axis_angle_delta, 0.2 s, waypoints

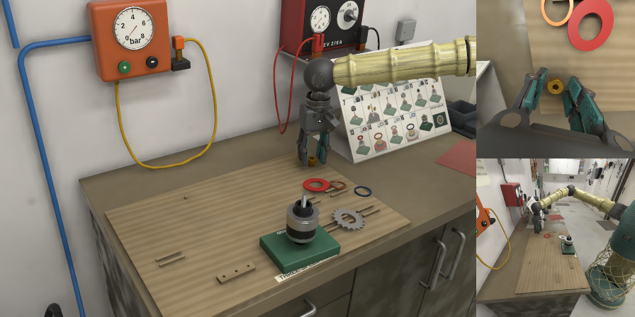R 748 -511 43, 0 0 -100, 64 76 0, 41. Camera 251 450 654, 53 -68 -51, -78 -62 1

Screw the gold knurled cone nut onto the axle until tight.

position: 0.0 0.0 0.0; gripper: 0.1
